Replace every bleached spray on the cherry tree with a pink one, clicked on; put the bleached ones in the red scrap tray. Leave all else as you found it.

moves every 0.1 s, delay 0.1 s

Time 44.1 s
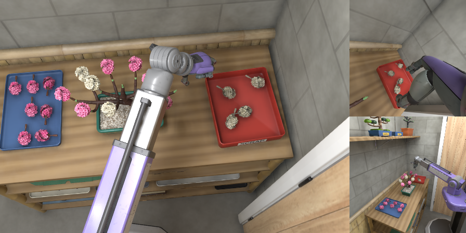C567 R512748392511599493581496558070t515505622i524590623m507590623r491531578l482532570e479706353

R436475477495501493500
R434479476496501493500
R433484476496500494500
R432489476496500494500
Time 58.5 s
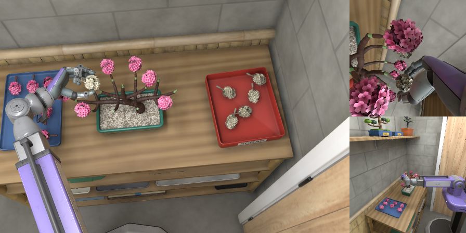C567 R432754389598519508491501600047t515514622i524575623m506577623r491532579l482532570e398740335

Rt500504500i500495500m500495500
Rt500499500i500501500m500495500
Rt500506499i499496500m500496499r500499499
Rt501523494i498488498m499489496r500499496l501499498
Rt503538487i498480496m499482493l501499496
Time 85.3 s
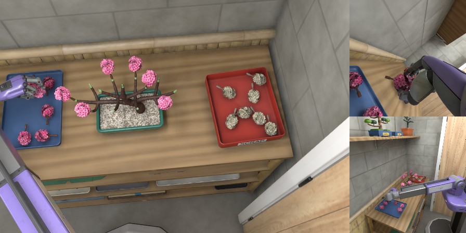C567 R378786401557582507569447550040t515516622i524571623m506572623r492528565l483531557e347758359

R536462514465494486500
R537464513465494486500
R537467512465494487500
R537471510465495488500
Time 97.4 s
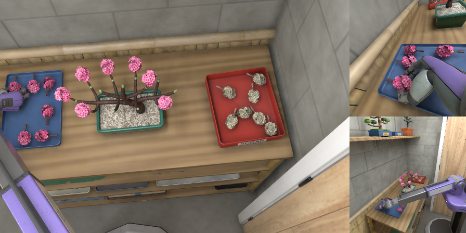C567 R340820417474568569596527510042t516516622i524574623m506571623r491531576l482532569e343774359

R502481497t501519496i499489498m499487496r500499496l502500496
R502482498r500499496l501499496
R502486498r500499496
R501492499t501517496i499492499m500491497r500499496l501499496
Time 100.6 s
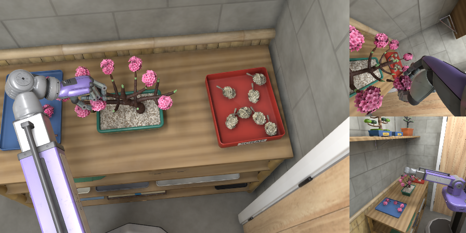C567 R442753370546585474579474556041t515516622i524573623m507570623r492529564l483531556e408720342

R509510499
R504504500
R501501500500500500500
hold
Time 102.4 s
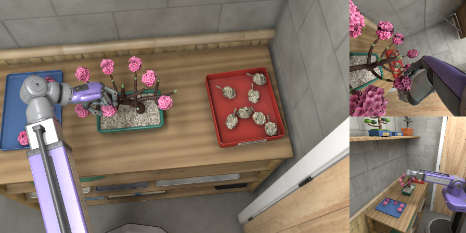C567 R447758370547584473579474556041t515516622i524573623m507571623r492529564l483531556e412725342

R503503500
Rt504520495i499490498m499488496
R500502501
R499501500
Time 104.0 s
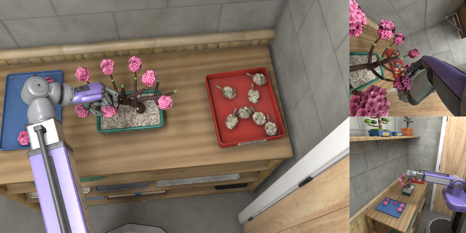C567 R447760371546584473579474556040t515516622i523572623m506570623r492529564l483531557e412726342

R502507502t507548479i497475493m499474488r500500499
R502509502r500500498
R503510502t507547479m500474489
R502511503
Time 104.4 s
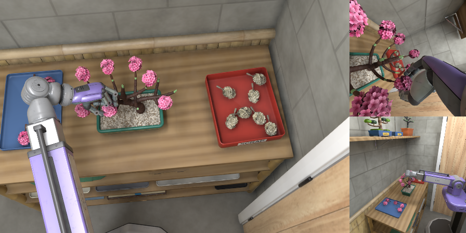C567 R447760371547584474579474556039t513517622i524571623m510570623r492529564l483531557e411727343

R503512503
R504511501
hold
R504507499
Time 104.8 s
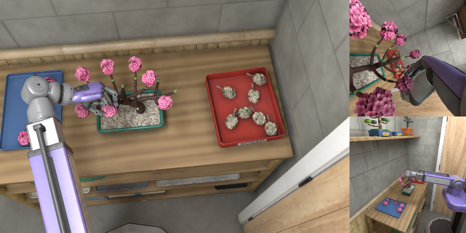C567 R446761372547584474579474556038t508518621i522570623m502571623r492529564l483531557e411727344

R504505498
R504503498
R504501497
R504501497
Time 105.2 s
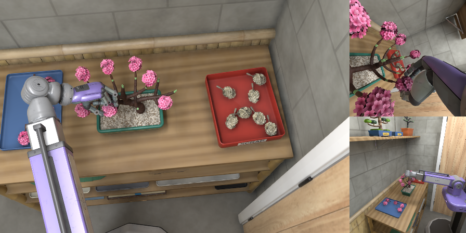C567 R446761372547584474579474556038t510517622i523570623m503571623r492529564l483531557e411727343

hold
hold
R504500497t508541483i498480494m502476490
R504498497t508537487i499482496m502479492
Rt507534488i499484496m502480492
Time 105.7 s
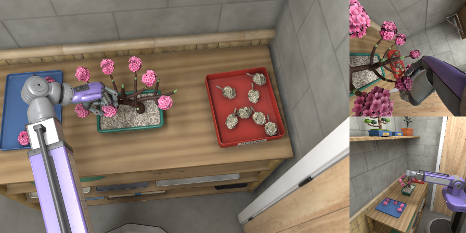C567 R446760371546585474578475557038t511517622i524570623m505571623r492529564l483531557e411726342

R503499497t505532490i498485497m501481493
Rt504530491i497486497m500482494
Rt504529491i497487497m500483494
Rt504528492
Rt502515497i499493499m500491497r500500499
R503500498t500501500i501500500m499500500r500500501l499500500
Rt500499500i500501500m499501500r499500500l499500500
Rr500500499l501500500
Ri499501500m500501500r500500499l501500500
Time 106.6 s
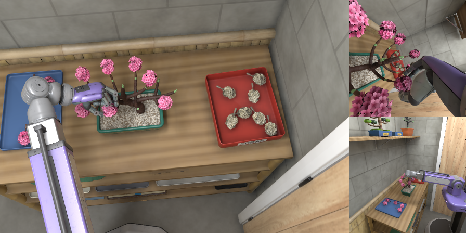C567 R447760371547585474579474556042t512515622i526572623m506573624r492529565l482531557e412726342

Rt500499500i499501500m500501500
R500495499t500496499i499505500m500505499r500500501l500500501
R497486498t501495499i499509500m500508499r500501507l500499505
R491474500501500500500t502494499i499512499m500510499r499501506l500500509
R483463502504501500500t502494501i499511500m500510500l500501510
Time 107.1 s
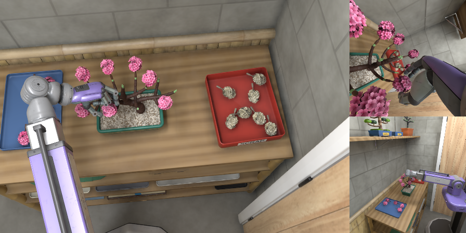C567 R446758371547584473579474556051t513511621i524577623m506577623r492529566l483531558e411724342

R469463508510502501500t501494501i500509500m500510500r499502507l500502509
R452471515517502503500t501497501i500505500r500501506
R440484522521502505500l500501504
R435497524522502506500r500500502l500501502
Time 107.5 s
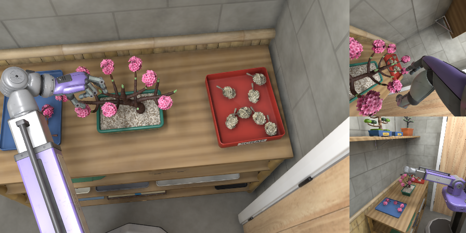C567 R431744376544589487581467550070t515505622i524590623m506590623r492531576l482532569e396713343

R435509525521502506500l500500502
R436519524520502506500
R438527524519502506500
R441534523519501506500
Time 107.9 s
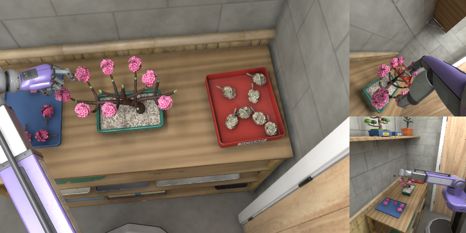C567 R405748386537592512584461537070t515505622i524590623m506590623r491531578l482532570e375719347

R445540522518501505500
R448545521518501505500
R451549520518501506500
R454552520519500506500
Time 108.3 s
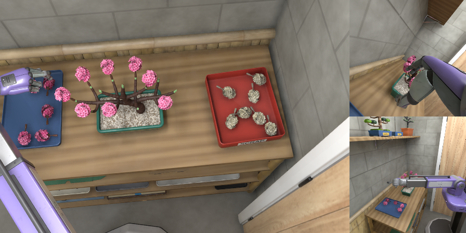C567 R385762395533589531587458526070t515505622i524590623m506590623r491531578l482532570e362731349

R459555519519499506500
R462557518519499506500
R466559518519499507500
R470560518519498507500
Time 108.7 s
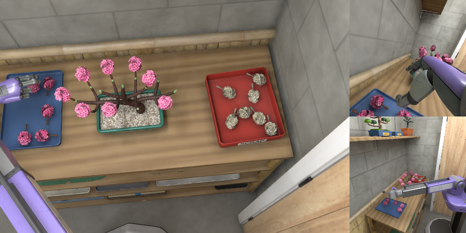C567 R366787405526578556590460514070t515505622i524590623m506590623r491531578l482532570e344760352

R478555517516498506500
R486545515512498505500
R494531511507498503500
R499518507
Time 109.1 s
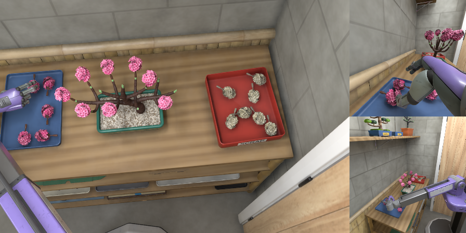C567 R357807412520567572593464508070t515505622i524590623m506590623r491531578l482532570e339781354

R502508503
hold
R501500500
hold
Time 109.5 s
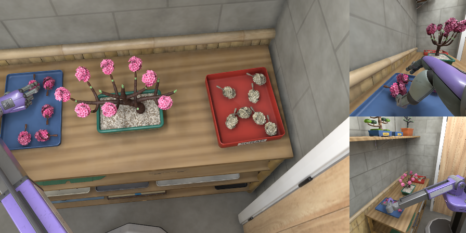C567 R356811414519566573593464509070t515505622i524590623m506590623r491531578l482532570e339783355

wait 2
R503507505t500504500i500495500m500497500
R504516510t500505500i500493500m500495500
R505521512
R504519510t500503500i500494500m500495500
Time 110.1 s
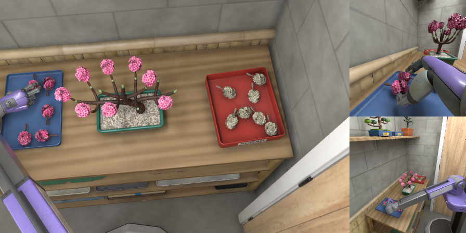C567 R357817417519566573593464509061t515509622i524584623m506586623r491531578l482532570e340788358

R503514507i500493500m500495500
R502509504t500502500i500493500m500495500
R502503502t500503500i500494500m500495500
Rt500504500i500495500m501495500
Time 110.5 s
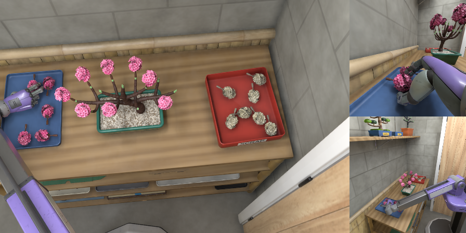C567 R358821419519566573593464509052t515511622i524576623m506581623r491531578l482532570e340792360

Rt500504500i500496500m501495500
Rt500504500i500496500m500495500
R501499499t500504500i500496500m500495500
Rt500500499i500501500m500495500
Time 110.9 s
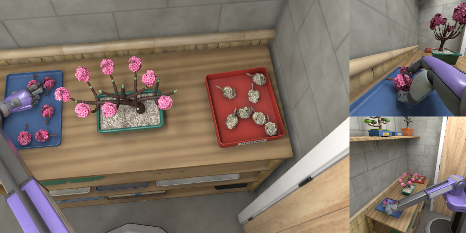C567 R358821419519566573593464509044t515515623i524572623m506575623r491531578l482532570e340792360

Rt500501499i500501500m500499500
Rt500509499i499497500m500496499r500500499l501500499
R501499500t500517497i499492499m499493498r500499496l502500497
R501498500t501522496i499489499m499490497l502499496
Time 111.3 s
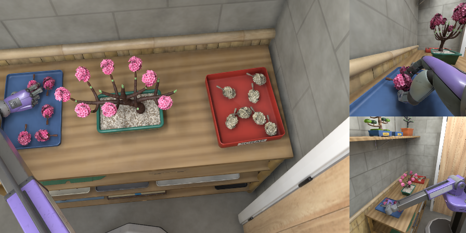C567 R358821419519566573593464509042t516516622i524572623m506574623r492531577l482532569e340792360

R501495499t501520495i499490498m499489496r500499496l502499496
R501491498t501521495i499488498m500487496r500499496l502499496
R501485498r500499496l501499496
R501481497m500488497r500499496l501499496
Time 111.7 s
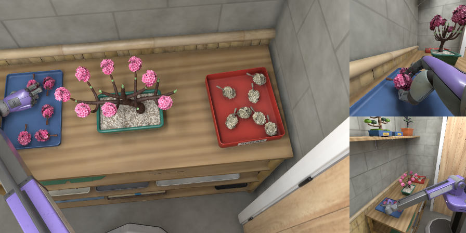C567 R358818419519566573593464509040t515517622i524571623m506573623r492529573l484530564e340790360

R500482497r500499496l501499496
R500485498r500499496l501500497
Rr500499496
R501496499r500499496l500501499
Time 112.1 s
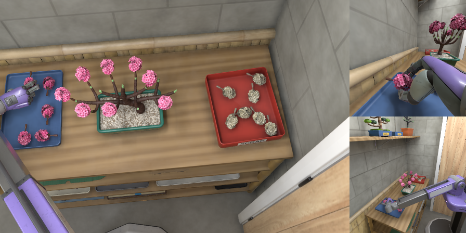C567 R358813418519566573593464509040t515517622i524571623m506573623r492528569l484530560e340785359

hold
Rr500500496l500501499
hold
R504493499499500499500
R509483496496500497500
R516468493491499494500
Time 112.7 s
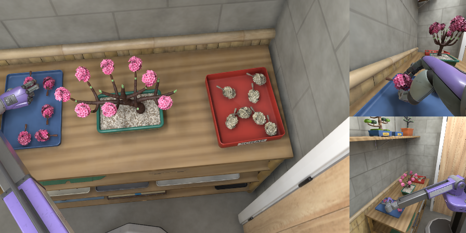C567 R359810417520567571592463510040t515517622i524571623m506573623r492528566l483531557e341782358

R521452490486499491500
R526441488481499489500
R528436487478498488500
R531435485476497487500
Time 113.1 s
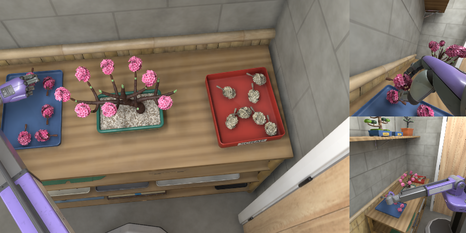C567 R368790412529579554586454522040t515517622i524571623m506573623r492528566l483531557e348760357

R533434484475496486500
R536437483473496486500
R539441483472495485500
R542444481471495484500
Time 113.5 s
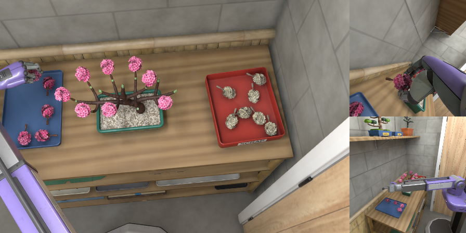C567 R382765405542587525575451545040t515517622i524571623m506573623r492528566l483531557e358735357

R546448481470494484500
R550455480468494483500
R554463481466494482500
R555474482465494482500
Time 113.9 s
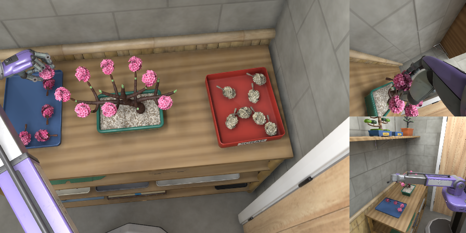C567 R402747396560579492560461570040t515517622i524571623m506573623r492528566l483531557e371719357

R557486485465495483500
R554499489470496486500
R548510493479497490500
R536513496489498495500
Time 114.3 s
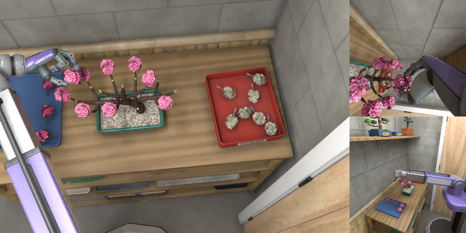C567 R423744390575558468550483585040t515517622i524571623m506573623r492528566l483531557e385720359

R523511498
R512506499
R504503500500500500500
hold
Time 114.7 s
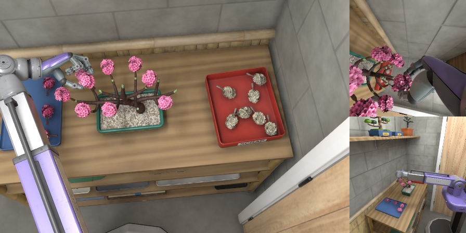C567 R430747390576556466549486586040t515517622i524571623m506573623r492528566l483531557e391723359

hold
R501499499
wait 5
R504502499
R507504499
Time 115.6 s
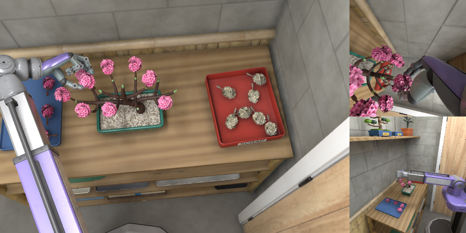C567 R430748390576556466549486586040t515517622i524571623m506573623r492528566l483531557e391723359

R508504499
R506502500
R505501500
R505501500
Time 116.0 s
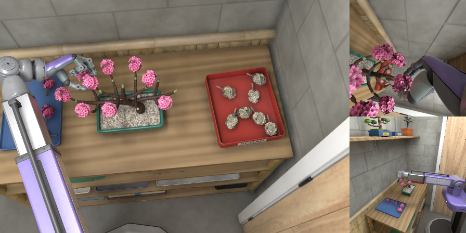C567 R432749390576556466549486586040t515517622i524571623m506573623r492528566l483531557e393725359

R505501499
R504501499
R503501499
R502502499
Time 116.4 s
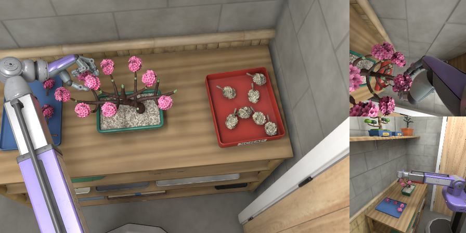C567 R433750390576556466549486586040t515517622i524571623m506573623r492528566l483531557e394725358

R500502499
R500502499
R500501499
hold
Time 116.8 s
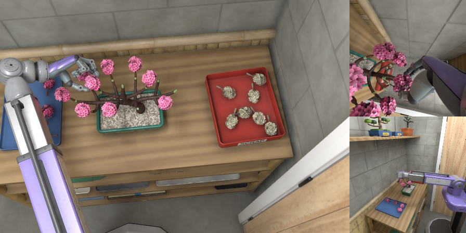C567 R433751390576556466549486586040t515517622i524571623m506573623r492528566l483531557e394726358

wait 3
R501501499t503533490i498483496m499482493r500501498
R502504500t505545481i497475493m499475489
R502505500t506546480
R503506500t506547479i497474492m499475489r499501498
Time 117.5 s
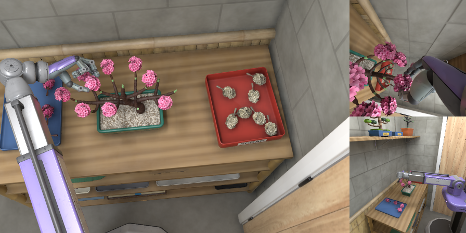C567 R433751390576556466549485586039t515517622i524571623m506572623r492529565l483531557e394727358

R504508499
R505510499l501500500
R505511500
R505512499
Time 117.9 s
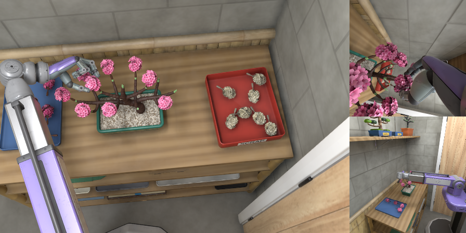C567 R433752390576555467549485586039t512518622i522571623m505573623r492529565l483531557e394728359

hold
hold
R505507499
R505505499
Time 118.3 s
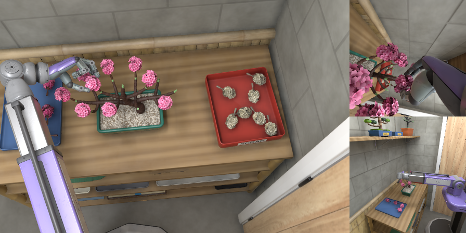C567 R433753390576555467549484586039t510518621i522571623m505573623r492529565l483531557e393728359

R504503499
R503501499
R503501499
hold
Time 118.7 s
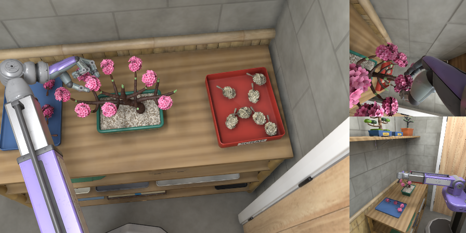C567 R433752390576556466549485586039t512518622i523571623m505573623r492529565l483531557e394727359

hold
R503499499t506542483i498478494m500478492r500500498
R502497499t506537486i499480495m500480493
Rt505534488i499482496m500482494
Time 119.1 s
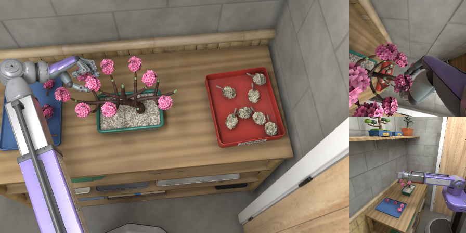C567 R433752390576556466549486586039t513518622i523571623m506573623r492529564l483531557e394727358

Rt504532489i499483496m499483494
Rt503531491i498484497m499484495
Rt502529491
Rt502529492i498485497m500485496
Rt501515497i499492499m500492498r500500499l500500501
R502499499t500501500i500500499m499500500r500500501l500500501
Rt500500499i500501500m499501500r499500500l501500500
Rt500500499i500501500r500500499l501500500
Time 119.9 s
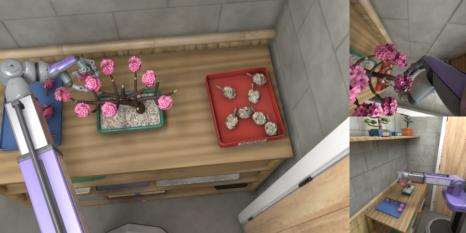C567 R433752390576556466549486586043t514515622i524572623m506574623r492529565l483531557e394727358

R501499499i500501500m500501500r500500499
Rt500499500i500501500m500501500
R498495500t500496500i500505500m500505499r500500501l500500501
R493487502t500495500i500508500m500508499r500500503l499500505
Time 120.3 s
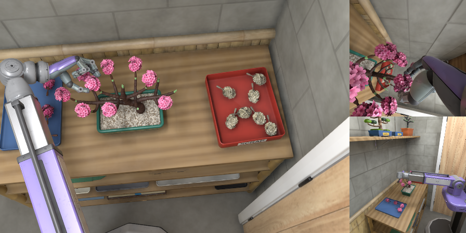C567 R433751390576556466549486586046t515514622i524574623m506576623r492529565l483531557e394726358

R484478503500499502500t500493501i500511500m500510500r499501509l500499507
R473470504501497506500t500494500i500511499m500511500l500501507
R463475502501493514500t500494500i500510499m500509500r499501506
R454491497501488524500t500497500m500505500r500501503l500501503
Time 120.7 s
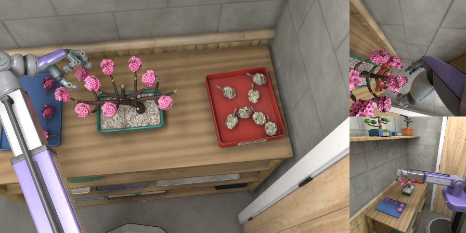C567 R425743391574560469547488587064t515507622i524586623m506587623r492530573l483531563e389719359

R449510492500484531500r500501503l500501502
R446526489499482533500r500501503l500501502
R447537488497484531500r500501503l500501506
R450545488496486529500
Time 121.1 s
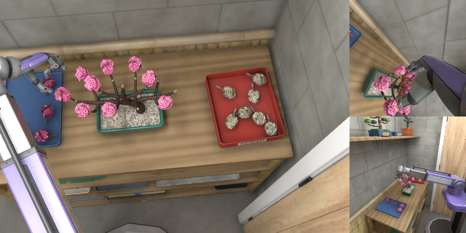C567 R401751388546587482526506596071t514505622i524590622m506590623r492531577l482532567e386710349

R454551486495488526500
R459556484494490523500
R464560483493493521500
R468563482493494519500
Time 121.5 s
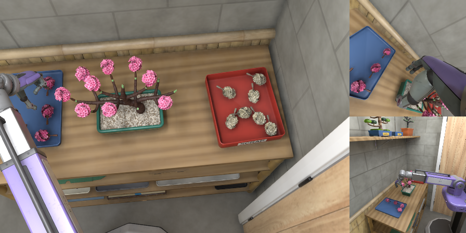C567 R382773383520596479509519598071t514505622i524590622m506590623r492531578l482532570e386722344

R474564481493496516500
R479564481493498514500
R486559483494499511500
R492550487496500507500
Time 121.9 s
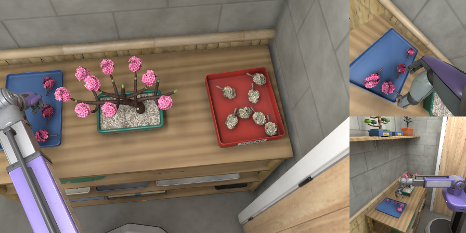C567 R372798375504596471500529596071t514505622i524590622m506590623r492531578l482532570e387741342

R497536491498500504500
R499522495
R501511497
hold
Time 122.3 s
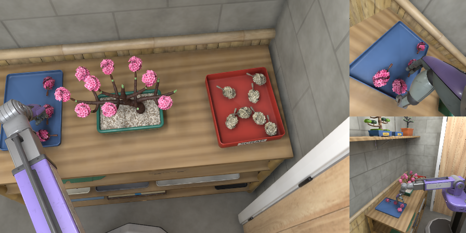C567 R371809373501595469499531595071t514505622i524590622m506590623r492531578l482532570e388750340

hold
hold
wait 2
R501509498t501504500i499491501m500497500
R500519497t501505500i499490501m500495500
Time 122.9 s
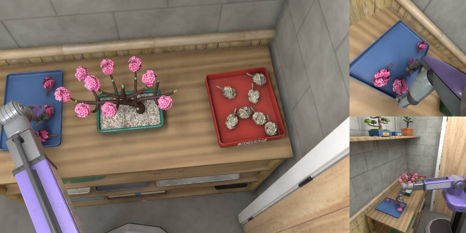C567 R371810373501595469499531595069t515505622i524589622m506590623r492531578l482532570e388751340

R500524496
R500522497t500503500i500496500m500495500
R501516497t500502500i500497500m500495500
R501510498t500502500m500495500
